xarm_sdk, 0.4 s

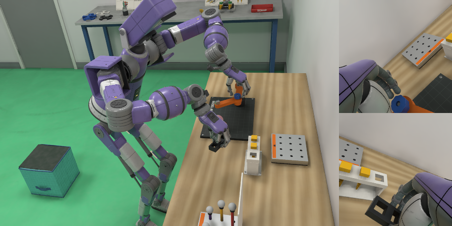R 552 -181 142, 0 0 -100, 98 -21 0, 26, tips 16 25 124, 25 66 125, 6 67 125, -10 43 56. L 512 148 167, 0 3 -100, -100 -8 0, 39, tips 15 -19 124, 24 -74 125, 6 -73 125, -10 -40 66. Base. Camera 957 -1116 970, -46 70 -55, 87 48 -12
right.set_servo_cartesian([552.5, -181.3, 141.5, 179.7, 0.0, 77.7])
right.set_gripper_position(233)
right.move_thumb(16.0, 25.1, 124.4)
right.move_index(24.6, 66.3, 125.0)
right.move_middle(6.2, 66.7, 125.1)
right.move_ring(-10.3, 43.3, 55.8)
left.set_servo_cartesian([512.3, 148.5, 166.7, -179.9, 1.5, -85.1])
left.set_gripper_position(348)
left.move_thumb(15.2, -19.3, 124.0)
left.move_index(23.5, -73.5, 125.1)
left.move_middle(6.0, -73.5, 124.8)
left.move_ring(-10.0, -40.5, 66.1)
base.move(0.0, 0.0, 0.0)

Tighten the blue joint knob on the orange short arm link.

right.set_servo_cartesian([552.5, -181.4, 141.9, 179.7, 0.0, 77.7])
right.set_gripper_position(100)
right.move_thumb(19.1, 51.2, 116.3)
right.move_index(22.4, 52.6, 120.5)
right.move_middle(5.9, 54.9, 120.2)
left.set_servo_cartesian([512.2, 147.4, 166.3, -178.1, 0.6, -33.8])
left.set_gripper_position(352)
left.move_thumb(15.1, -19.2, 124.0)
left.move_middle(6.0, -73.4, 124.8)
left.move_ring(-10.0, -40.5, 66.2)
base.move(-0.1, -0.2, 0.0)
